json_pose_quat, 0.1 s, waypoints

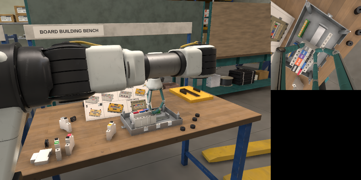R 455 -614 69, 5 -1 -100, -100 -3 -4, 28, tips 0 -52 201, 5 0 198, -4 0 197. Base. Camera -373 -205 497, 89 -33 -30, -35 -93 -3
{"arm": {"position": [0.455, -0.614, 0.069], "rotation": [0.011, -0.717, 0.696, -0.021], "gripper": 0.028, "thumb": [0.000, -0.052, 0.201], "index": [0.005, 0.000, 0.198], "middle": [-0.004, 0.000, 0.197]}, "base": [0.000, 0.000, 0.000]}

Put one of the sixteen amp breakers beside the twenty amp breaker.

{"arm": {"position": [0.455, -0.614, 0.053], "rotation": [0.006, -0.718, 0.696, -0.014], "gripper": 0.014, "thumb": [0.000, -0.019, 0.197], "index": [-0.001, 0.006, 0.197], "middle": [0.001, 0.005, 0.198]}}
